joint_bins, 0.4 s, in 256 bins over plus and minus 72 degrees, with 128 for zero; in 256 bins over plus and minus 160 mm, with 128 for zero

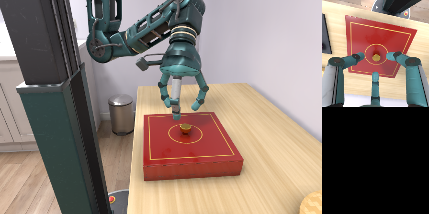R joints 26 -15 135 -43 -109 -114, 230 -151 998, 1 -1 -100, 35 94 0, 61, tips 0 -39 152, 34 19 152, -34 20 152. Torso joints 829. Base. Camera 146 -612 1239, 7 89 -46, 100 -8 -1

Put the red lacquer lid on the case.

134 129 137 127 124 117 105 128 128 128 128 128 128 128 128 128 128 128 128 128
